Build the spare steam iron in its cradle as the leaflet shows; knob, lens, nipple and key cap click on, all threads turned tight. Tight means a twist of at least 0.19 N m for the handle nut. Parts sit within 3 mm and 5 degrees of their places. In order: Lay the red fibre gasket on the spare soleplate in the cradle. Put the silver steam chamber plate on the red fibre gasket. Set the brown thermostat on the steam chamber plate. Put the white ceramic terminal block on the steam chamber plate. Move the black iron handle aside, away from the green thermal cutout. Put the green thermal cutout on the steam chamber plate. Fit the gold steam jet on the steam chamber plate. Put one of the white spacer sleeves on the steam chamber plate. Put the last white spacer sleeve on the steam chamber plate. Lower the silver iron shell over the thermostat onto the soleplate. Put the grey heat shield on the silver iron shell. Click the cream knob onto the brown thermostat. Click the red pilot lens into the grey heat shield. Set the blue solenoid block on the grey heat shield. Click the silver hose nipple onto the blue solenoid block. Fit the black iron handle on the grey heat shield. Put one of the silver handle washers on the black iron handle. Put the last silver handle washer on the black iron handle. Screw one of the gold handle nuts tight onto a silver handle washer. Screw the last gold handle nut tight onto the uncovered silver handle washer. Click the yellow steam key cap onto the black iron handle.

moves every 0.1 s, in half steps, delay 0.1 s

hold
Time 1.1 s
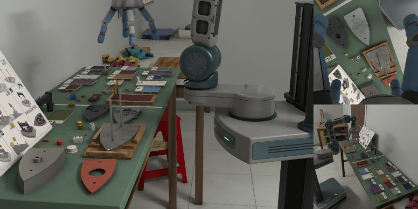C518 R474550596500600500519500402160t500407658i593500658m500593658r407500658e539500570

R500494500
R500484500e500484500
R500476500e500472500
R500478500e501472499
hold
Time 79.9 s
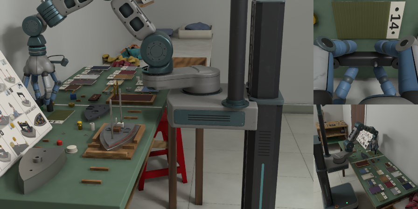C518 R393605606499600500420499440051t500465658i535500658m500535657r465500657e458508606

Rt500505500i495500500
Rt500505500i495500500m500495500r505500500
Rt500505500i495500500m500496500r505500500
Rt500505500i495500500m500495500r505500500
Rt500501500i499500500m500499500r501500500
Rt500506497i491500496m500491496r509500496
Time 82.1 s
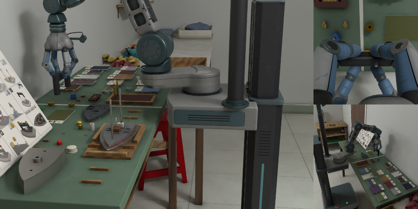C518 R406589639499600500420499440032t500475656i525500657m500526657r474500657e472501619

R548496613
R546506612
R542514610
R540522607500502497500
R537528601
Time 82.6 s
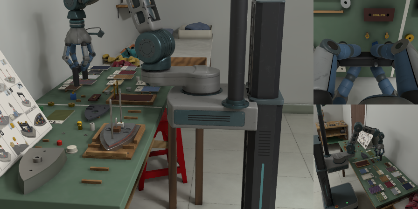C518 R418590668499600500420499440032t500475656i525500657m500526657r474500657e476500632

R531532585
R522532563
R512530537
R505526517
R501514504
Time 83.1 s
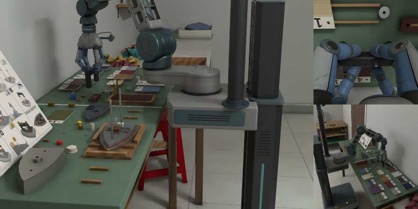C518 R426598689500600499420500440032t500475656i525500657m500526657r474500657e475503645

R501504501
hold
hold
R499500499501500501500
R499504499
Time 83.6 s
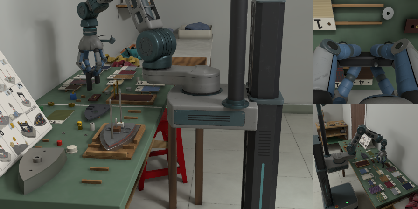C518 R426600689500600500420500441032t500475656i525500657m500526657r474500657e474503646

R499506499501500501500
R500510500
R500510500
R500510500
R500510500
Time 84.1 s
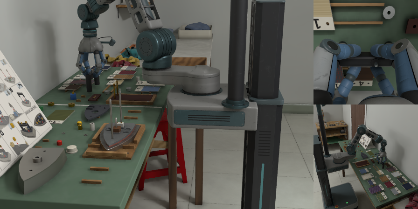C518 R426602689499600501420500440032t500475656i525500657m500526657r474500657e474503646

R500510500
R500508500
R500506500
R500504500
R500502500
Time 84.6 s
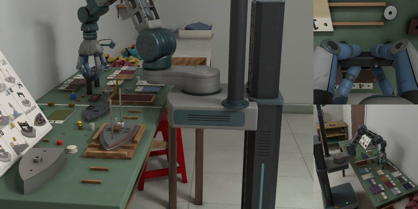C518 R426605689499600501420500440032t500475656i525500657m500526657r474500657e473504647

R500502500
Rt500512495m499480491
Rm499480491
Rm499480491
Rm499480491
Rt500509497i486500494m499485494r516500493
Rt500503499i495500498m500495498r505500498
Rt500499500i501500500m500501500r499500500
Rt500497500i503500500m500503500r497500500
Rt500495500i505500500m500505500r495500500
